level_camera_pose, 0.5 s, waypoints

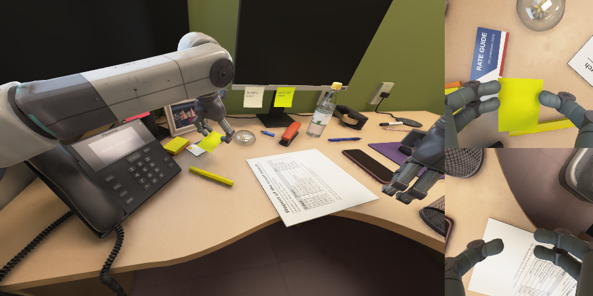R 399 255 213, 0 100 0, -76 0 -65, 35, tips 0 -27 130, 12 25 130, -12 25 131. L -10 261 407, 15 96 23, 81 1 -58, 45, tips 0 32 130, 12 -29 131, -12 -30 131. Head -6 8. Camera 341, 3 60 80, 100 -5 0
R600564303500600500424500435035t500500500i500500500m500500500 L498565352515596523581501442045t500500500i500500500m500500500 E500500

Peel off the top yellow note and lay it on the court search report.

Rm500501500 L528567342525594524568501427031t500494498i500504498m500506499
